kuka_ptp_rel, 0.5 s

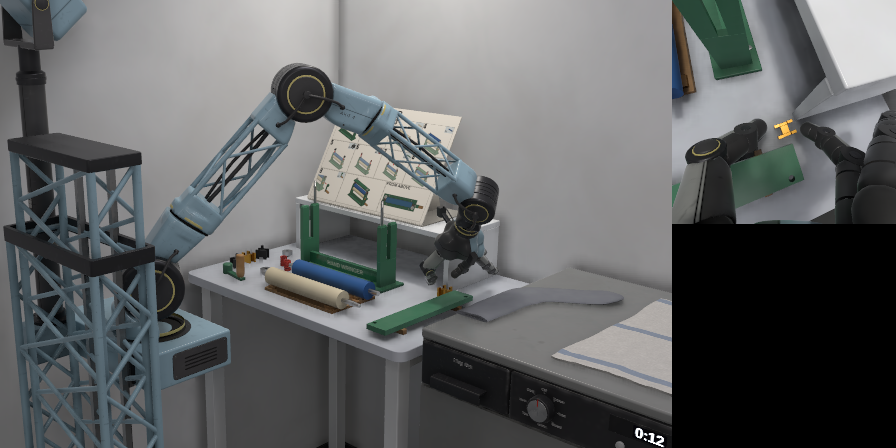R joints 31 35 -4 92 43 64 -38, 737 -251 63, 28 52 -81, 93 -35 10, 45, tips 0 -35 176, 30 123 159, 0 32 178, -30 123 159. Torso joints 289. Camera -938 -1503 754, 69 67 -26, 70 -72 0

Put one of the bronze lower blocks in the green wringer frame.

PTP_REL {A1 -0.08, A2 0.85, A3 0.13, A4 -0.87, A5 0.03, A6 -0.10, A7 0.18}
